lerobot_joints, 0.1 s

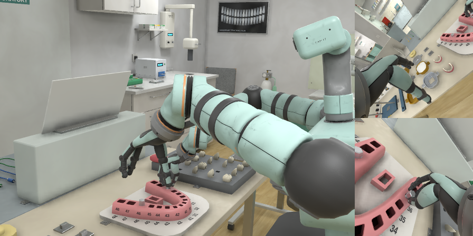R joints 100 41 -93 101 78 -82 121, 547 -35 62, 0 3 -100, 100 -6 0, 6, tips 8 30 103, 22 54 104, 2 43 101. L joints 99 131 -68 137 124 -77 57, 347 370 267, 0 0 -100, -100 0 0, 81, tips 13 10 103, 18 -89 104, 3 -90 105. Torso joints 219. Base. Camera -63 947 556, 50 -84 -23, -86 -52 2
{"right_j1.pos": 100.1, "right_j2.pos": 40.7, "right_j3.pos": -92.7, "right_j4.pos": 101.0, "right_j5.pos": 78.4, "right_j6.pos": -82.2, "right_j7.pos": 120.9, "right_grip.pos": 8, "right_thumb_x.pos": 7.6, "right_thumb_y.pos": 29.6, "right_thumb_z.pos": 102.6, "right_index_x.pos": 22.0, "right_index_y.pos": 53.8, "right_index_z.pos": 103.8, "right_middle_x.pos": 2.2, "right_middle_y.pos": 43.3, "right_middle_z.pos": 100.8, "left_j1.pos": 99.1, "left_j2.pos": 130.9, "left_j3.pos": -67.6, "left_j4.pos": 137.3, "left_j5.pos": 123.7, "left_j6.pos": -77.4, "left_j7.pos": 56.5, "left_grip.pos": 100, "left_thumb_x.pos": 12.7, "left_thumb_y.pos": 10.3, "left_thumb_z.pos": 103.3, "left_index_x.pos": 17.8, "left_index_y.pos": -89.0, "left_index_z.pos": 104.3, "left_middle_x.pos": 3.4, "left_middle_y.pos": -89.5, "left_middle_z.pos": 105.2, "t1.pos": 218.5, "forward.pos": 0.0, "left.pos": 0.0, "turn_left.pos": 0.0}

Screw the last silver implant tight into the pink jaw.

{"right_j1.pos": 95.2, "right_j2.pos": 47.2, "right_j3.pos": -88.6, "right_j4.pos": 102.0, "right_j5.pos": 73.1, "right_j6.pos": -60.8, "right_j7.pos": 83.1, "right_grip.pos": 25, "right_thumb_x.pos": 11.6, "right_thumb_y.pos": 21.5, "right_thumb_z.pos": 103.6, "right_index_x.pos": 21.1, "right_index_y.pos": 58.4, "right_index_z.pos": 104.8, "right_middle_x.pos": 2.7, "right_middle_y.pos": 55.8, "right_middle_z.pos": 103.3, "left_j1.pos": 99.2, "left_j2.pos": 131.1, "left_j3.pos": -67.8, "left_j4.pos": 137.2, "left_j5.pos": 123.8, "left_j6.pos": -77.3, "left_j7.pos": 56.1, "left_grip.pos": 100, "left_thumb_x.pos": 12.7, "left_thumb_y.pos": 10.3, "left_thumb_z.pos": 103.3, "left_index_x.pos": 17.8, "left_index_y.pos": -89.0, "left_index_z.pos": 104.3, "left_middle_x.pos": 3.4, "left_middle_y.pos": -89.5, "left_middle_z.pos": 105.2, "t1.pos": 218.4, "forward.pos": 0.1, "left.pos": 0.0, "turn_left.pos": 0.0}
